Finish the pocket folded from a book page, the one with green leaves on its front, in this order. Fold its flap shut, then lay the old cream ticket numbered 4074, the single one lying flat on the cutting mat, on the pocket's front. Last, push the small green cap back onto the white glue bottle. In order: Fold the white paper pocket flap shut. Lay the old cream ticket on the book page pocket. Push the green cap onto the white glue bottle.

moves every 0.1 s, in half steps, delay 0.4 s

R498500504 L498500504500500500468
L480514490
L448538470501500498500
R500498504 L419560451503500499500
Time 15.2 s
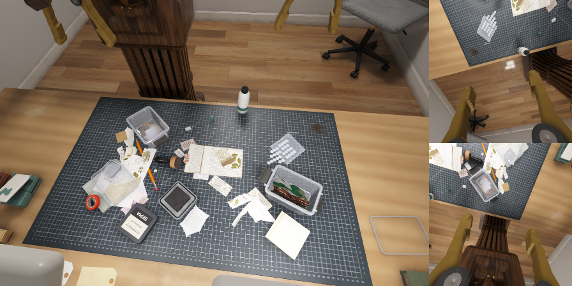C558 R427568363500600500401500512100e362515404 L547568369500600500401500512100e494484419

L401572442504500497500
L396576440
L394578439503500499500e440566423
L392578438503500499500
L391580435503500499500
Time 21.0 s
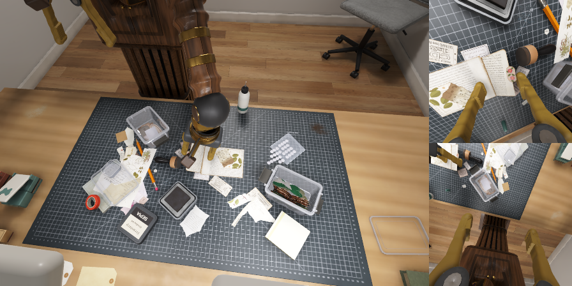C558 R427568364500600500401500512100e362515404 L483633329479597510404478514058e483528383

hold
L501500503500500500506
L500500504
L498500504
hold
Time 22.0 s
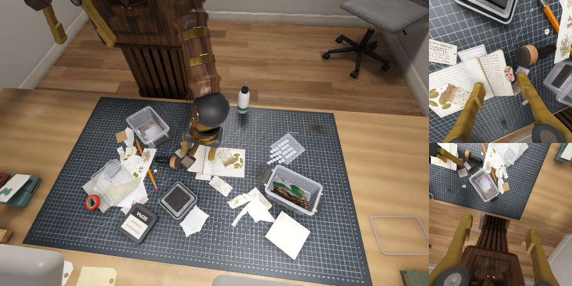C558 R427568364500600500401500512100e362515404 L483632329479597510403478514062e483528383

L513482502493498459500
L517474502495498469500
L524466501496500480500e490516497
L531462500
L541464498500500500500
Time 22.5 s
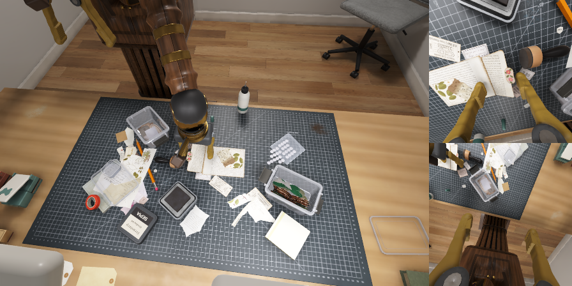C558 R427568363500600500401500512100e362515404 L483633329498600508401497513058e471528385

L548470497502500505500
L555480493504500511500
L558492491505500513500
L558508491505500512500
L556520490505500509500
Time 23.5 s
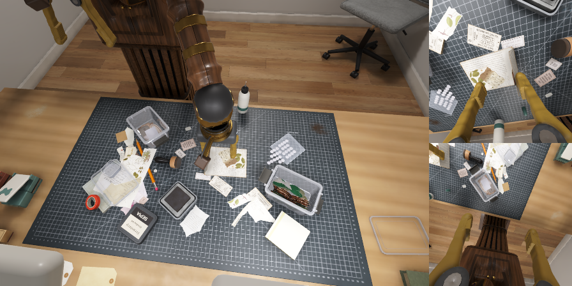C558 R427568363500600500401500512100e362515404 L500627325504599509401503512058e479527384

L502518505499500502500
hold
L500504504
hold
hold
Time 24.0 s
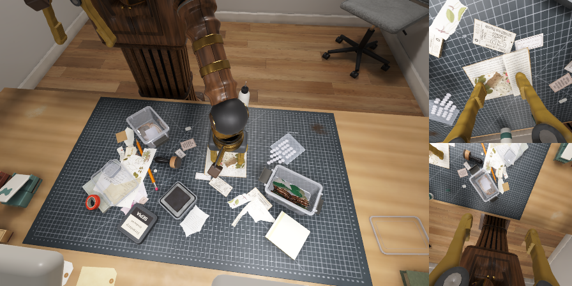C558 R427568363500600500401500512100e362515404 L505634324502599511401500513058e485533381

L492502512500498500500
L485502517
L478502522500496500500
L476502526
L473502527500496500500
L473502527
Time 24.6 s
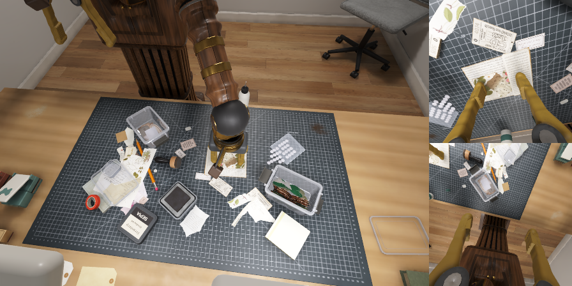C558 R427568364500600500401500512100e362515404 L504634324501599510401499512058e486534381

L473502527501496498500
L476502526501496498500
L477502524
L480504523500496500500
L484502519
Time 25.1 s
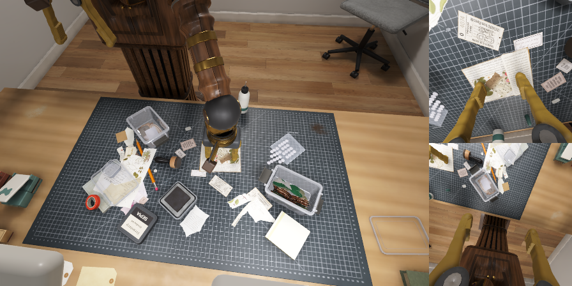C558 R427568364500600500401500512100e362515404 L500634328500599510401499510058e483530382

L488504514
hold
hold
hold
hold
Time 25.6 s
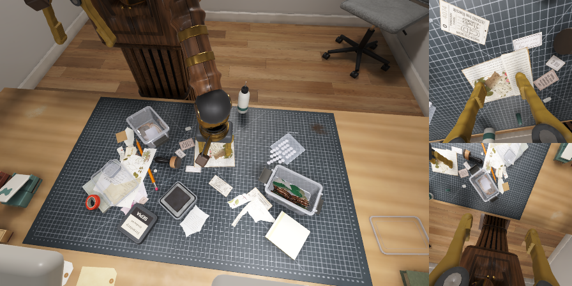C558 R427568364500600500401500512100e362515404 L496634331500599510400499508058e480527383

L498486504
L499472502499496497492e487520496
L503468490494484495500
L504474478489474495489
L508486466486464493500
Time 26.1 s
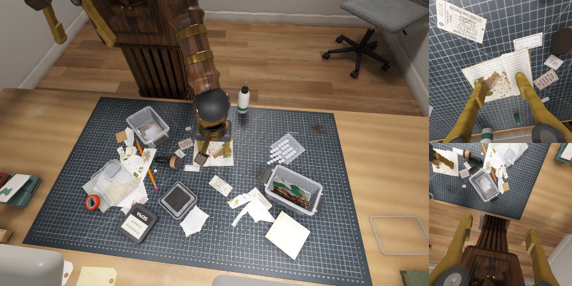C558 R427568364500600500401500512100e362515404 L495634332500600510400499507058e479527384

L507494459484458492492
L508498457482454491500
L508498457481452493492
L508498457481452493500
L508500457481454493492
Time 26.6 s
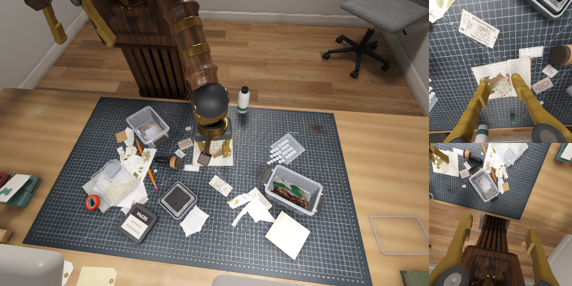C558 R427568364500600500401500512100e362515404 L496630329502600506400502496043e477526385

L508500457482454491500
L510498458480454490492
L509498460480452490500
L507498459479452492495
L509500460479452492500
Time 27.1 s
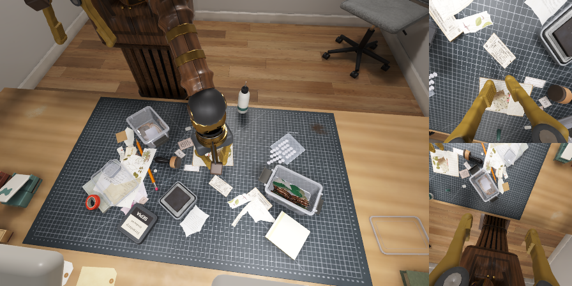C558 R427568363500600500401500512100e362515404 L497630318508600495408505461020e473530384

L509500460481454493495
L508502466484460492500
L506506474487468494500
L504512487491480496500
L502518496
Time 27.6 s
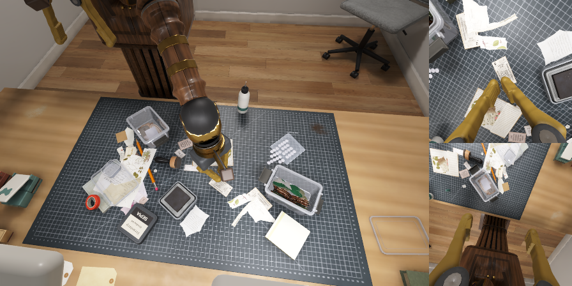C558 R427568363500600500401500512100e362515404 L499631310516598487424504435005e470537383

L503520504
L502518505
L505512509497504501500
L508504511497510501500
L515500514499516502500
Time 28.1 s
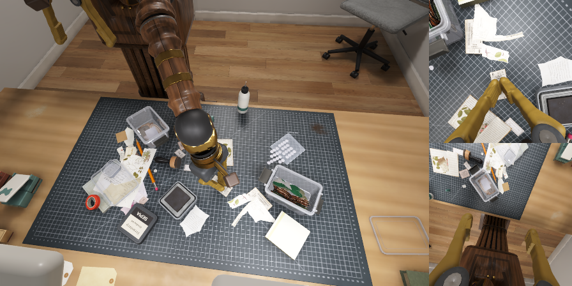C558 R427568363500600500401500512100e362515404 L500633304523596483439501420000e468544382

L522500518500522500500
L526500520500526500500
L528500520500530500500
L529502519499530502500
L531500515500530500500
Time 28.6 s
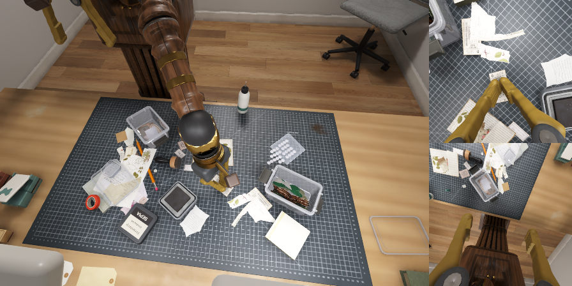C558 R427568364500600500401500512100e362515404 L501635304523596481436500423000e469544381

L532500511500530500500
L531502509500530500500e542524487
L530502506500530500500e542528487
L533502505500530500500e543528490
L531502504500530500500
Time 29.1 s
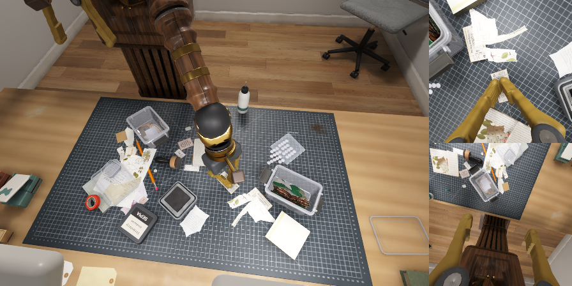C558 R427568364500600500401500512100e362515404 L506635307518596477423500437000e474538381

L530502506500526500500
L523502507500520500500
hold
hold
hold
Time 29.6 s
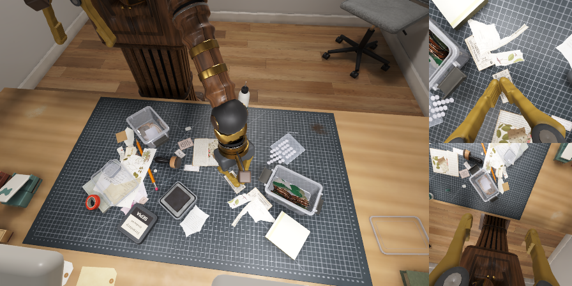C558 R427568364500600500401500512100e362515404 L512635307513596474410500456000e481536381

hold
hold
L503488504498492499500
L503478504498484499500
L500478500497472501500
L498482499499460502500
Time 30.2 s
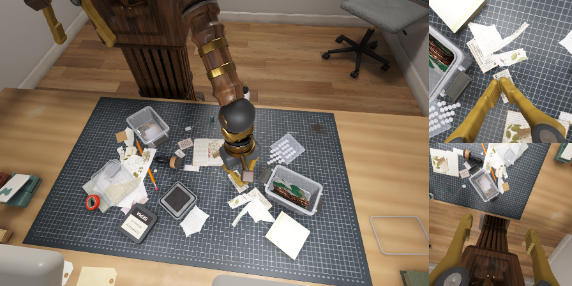C558 R427568364500600500401500512100e362515404 L514635307511596473407500462000e485534381

L497490501500452500500
L497494501500450500500
L497496501500448500500
L497496501500448500500
L497498501500448500500
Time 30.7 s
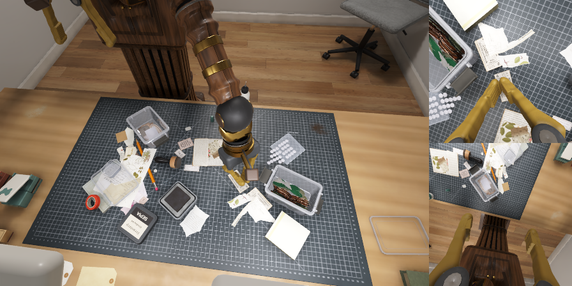C558 R427568364500600500401500512100e362515404 L514633307515596475415500448000e482534381

L497498501500450500500
L496502503498458499500
L497508505498468499500
L499512506
L501514507
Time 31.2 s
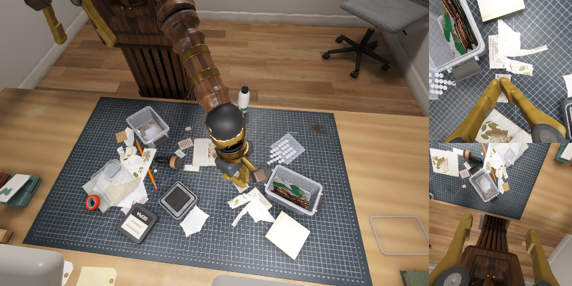C558 R427568363500600500401500512100e362515404 L514633306523596483438500421000e476541380

L506510510499502502500
L512506512499510502500
L518500518499520502500
L523500525500528500500
L529500528500534500500
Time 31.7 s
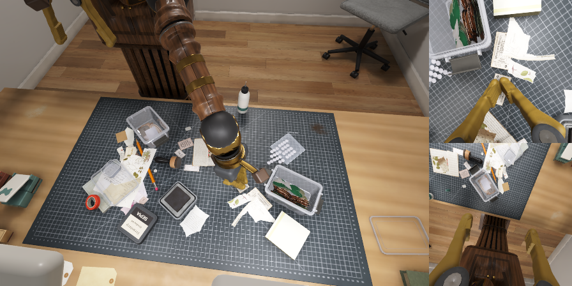C558 R427568363500600500401500512100e362515404 L513635305526596486453500412000e475547380

L528502529500536500500
L528502529500536500500
L527502531500536500500
L523502536500538500500e532494498
L517502537500538500500
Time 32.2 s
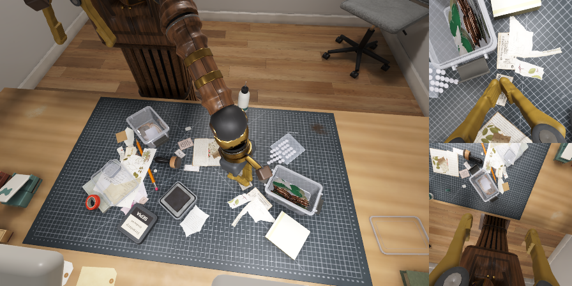C558 R427568364500600500401500512100e362515404 L517635308523596482439500421000e477542380

L509502540500536500500
L505502540500536500500
L499502542500534500500
L498502541500532500500
L497502543500530500500
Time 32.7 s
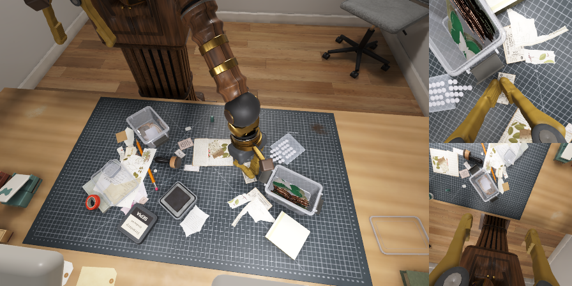C558 R427568364500600500401500512100e362515404 L521635314518596477421500439000e483534381

L495502542502530501500
L495502542502530501500
L495502542500530500500
L498502541500528500500
L497502538500524500500
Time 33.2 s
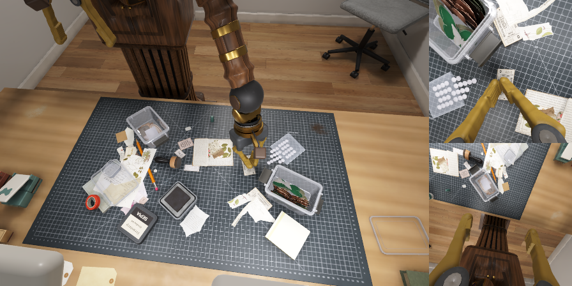C558 R427568364500600500401500512100e362515404 L521635321513595473409500458000e490525383

L499502529500518500500
L499502520
hold
hold
hold
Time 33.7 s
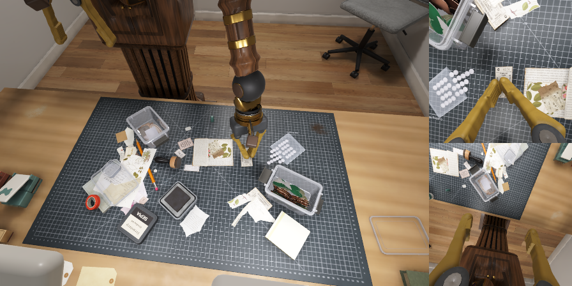C558 R427568364500600500401500512100e362515404 L520635328507596471403500476000e500519387

L501490503500506500500
L498480499500514500500
L495478491500526500500
L494482486500538500500
L493490483500546500500
L491496482500550500500
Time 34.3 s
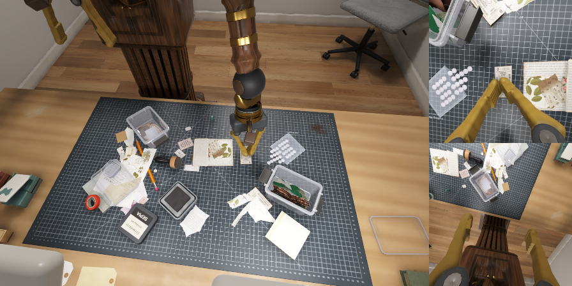C558 R427568364500600500401500512100e362515404 L519635329506596471402500481000e502518388

L488496483499552502500
L488498483499552502500
L490498484497550501500
L492500485498546499500
L494506490498534499500
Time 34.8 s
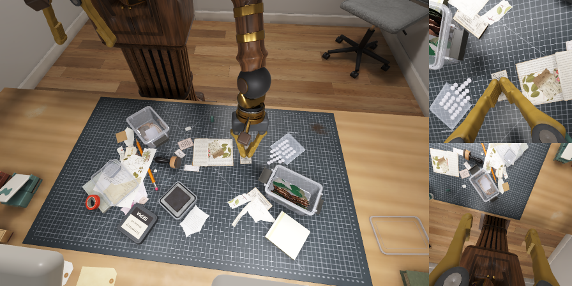C558 R427568363500600500401500512100e362515404 L518633326499596471400500506000e508517389

L494512495500522500500
L498514499
L500512504500506500500
L501506516500510500500
L501504530500514500500
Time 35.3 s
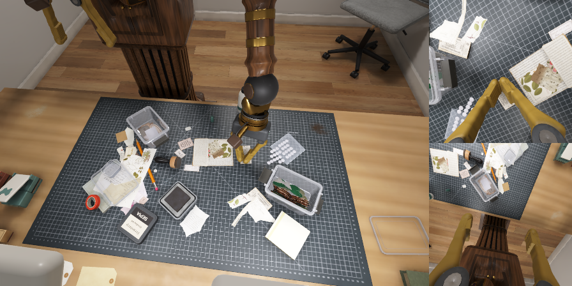C558 R427568363500600500401500512100e362515404 L516633323490596473407500536000e514521389

L504502542500518500500
L508502551500520500500
L516502553500516500500
L523502554500512500500
L527502554500508500500
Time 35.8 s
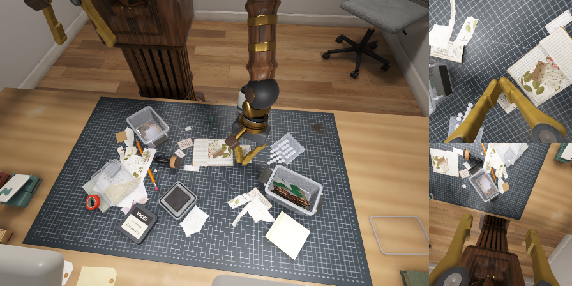C558 R427568364500600500401500512100e362515404 L515635323487596474411500545000e517523389

L529502550
L531502546
L532502547
L535502546
L535502546
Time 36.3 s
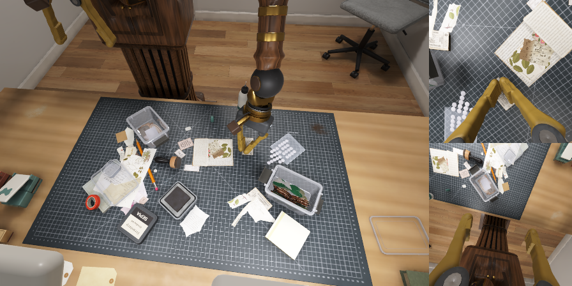C558 R427568364500600500401500512100e362515404 L518635333484596475416500554000e524520394

L535502546
L535502546
L535502546
L535502546
L533502545
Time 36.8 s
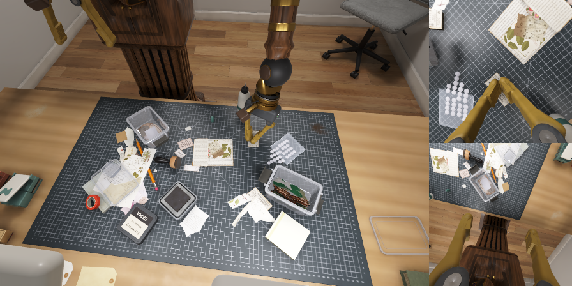C558 R427568364500600500401500512100e362515404 L524635341484595475417500555000e531518399

L533502545500498500500
L533502545
L535502546
L534502548
L532502547
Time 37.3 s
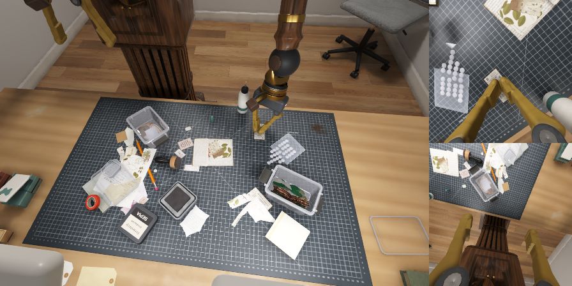C558 R427568364500600500401500512100e362515404 L530635349484596475417500555000e537516405

L531502546
L529502545
L521504535
L515502523
L509502513
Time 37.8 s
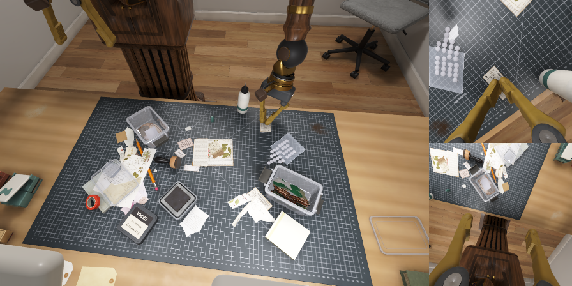C558 R427568364500600500401500512100e362515404 L536635358484595475416500555000e543515412

hold
hold
L501490494e473504464
L496480480e465498458
L491480460
